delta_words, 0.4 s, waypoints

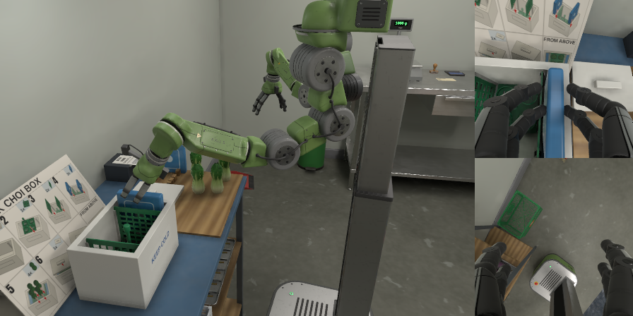R 152 572 1721, -7 99 13, 93 1 37, 126, tips 18 -74 147, 18 74 147, -18 74 147, -18 -74 147. L -300 552 921, -53 82 21, 19 -13 97, 33, tips 18 25 146, 18 -24 147, -18 -17 147, -18 21 148. Base. Camera 759, 0 44 90, 100 1 0

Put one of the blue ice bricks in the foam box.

R right 0i500500500m500500500 L right 1 down 14 tipaway 0 close 1t500500500i500501500m500514495r500488496 B500500500
